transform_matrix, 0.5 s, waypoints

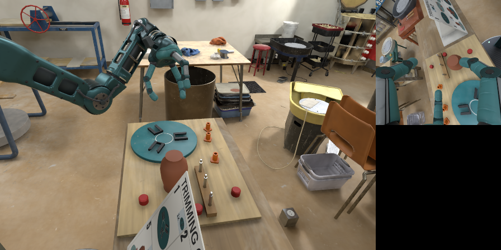R 497 -127 328, -18 -66 -72, -13 75 -65, 98, tips 0 -57 153, 50 29 152, -50 29 152. Base. Camera 147 -601 608, 54 63 -56, 77 -63 3
matrix: -0.974 -0.131 -0.183 0.497 0.024 0.747 -0.665 -0.127 0.223 -0.652 -0.725 0.328; gripper: 0.098; thumb: 0.000 -0.057 0.153; index: 0.050 0.029 0.152; middle: -0.050 0.029 0.152
base: 0.000 0.000 0.000

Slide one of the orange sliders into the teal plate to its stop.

matrix: -0.963 -0.242 -0.117 0.570 -0.163 0.872 -0.461 -0.155 0.214 -0.425 -0.879 0.287; gripper: 0.056; thumb: 0.000 -0.034 0.153; index: 0.031 0.018 0.153; middle: -0.031 0.018 0.153
